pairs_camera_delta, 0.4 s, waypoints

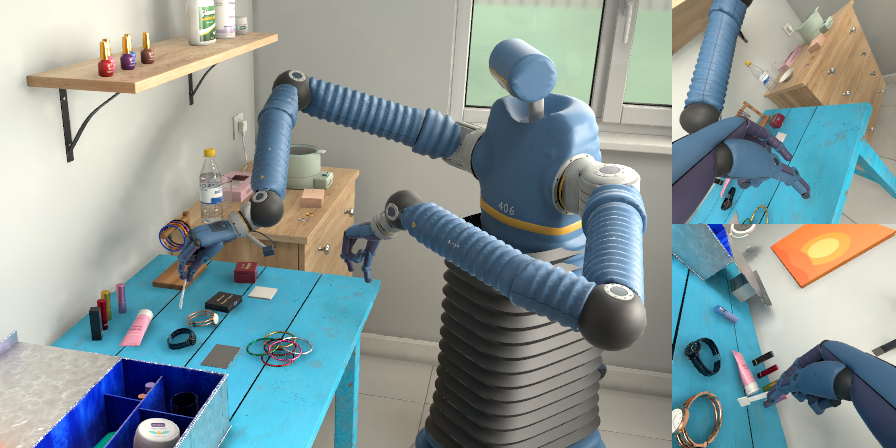R -340 119 1721, -52 80 30, -72 -23 -65, 0, tips 16 40 143, 15 53 142, 6 36 75, -9 36 58. L 56 111 1747, -15 88 46, 71 42 -57, 22, tips 16 -15 144, 15 -67 142, 6 -36 80, -9 -31 71. Camera 838, 2 -94 -35

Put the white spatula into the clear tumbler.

R: position x=+1 y=-19 z=-3 rotation rx=-0.2 ry=+1.4 rz=+0.5 thumb thumb_x=-1 thumb_y=+11 thumb_z=-2 index index_x=+1 index_y=-12 index_z=-5 middle middle_x=+0 middle_y=+0 middle_z=-3 ring ring_x=+0 ring_y=+0 ring_z=+0 | L: position x=-1 y=+0 z=+0 rotation rx=-0.1 ry=+0.0 rz=-0.1 grip=-5 thumb thumb_x=-1 thumb_y=-4 thumb_z=+0 index index_x=+0 index_y=+4 index_z=+0 middle middle_x=+0 middle_y=+1 middle_z=+0 ring ring_x=+0 ring_y=+0 ring_z=+0
